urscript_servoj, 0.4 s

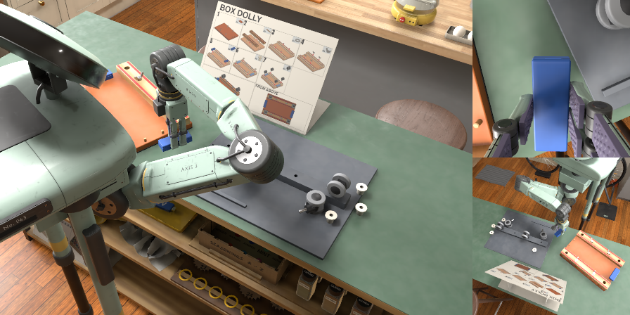R joints 54 111 -61 136 -55 93 99, 483 107 974, 0 -1 -100, -19 -98 0, 31. Torso joints 618. Base. Camera -90 -764 1894, 49 53 -69, 75 -66 2
servoj([0.9464, 1.9420, -1.0686, 2.3800, -0.9605, 1.6235, 1.7362])
rq_move(189)
set_torso([0.618])
set_base([0.000, 0.000, 0.0000])

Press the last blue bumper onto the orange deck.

servoj([0.7493, 1.9129, -1.1096, 2.3623, -1.0118, 1.6272, 1.7859])
rq_move(220)
set_base([0.000, 0.000, 0.0001])
